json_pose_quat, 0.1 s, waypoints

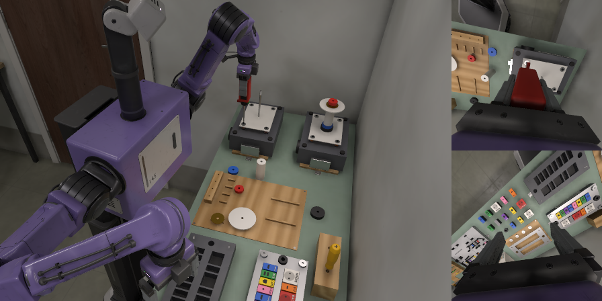R 369 -329 374, 0 0 -100, 29 96 0, 94. L 148 551 284, 0 -1 -100, -17 99 -1, 46. Base. Camera 630 -636 1092, -32 68 -66, 90 44 1
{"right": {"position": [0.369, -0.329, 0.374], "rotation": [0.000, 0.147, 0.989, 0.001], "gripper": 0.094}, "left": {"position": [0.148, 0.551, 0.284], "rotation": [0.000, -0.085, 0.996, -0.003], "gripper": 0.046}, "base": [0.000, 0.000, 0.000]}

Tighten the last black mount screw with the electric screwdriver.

{"right": {"position": [0.369, -0.330, 0.373], "rotation": [-0.001, 0.145, 0.989, 0.000]}, "left": {"position": [0.148, 0.551, 0.277], "gripper": 0.036}}
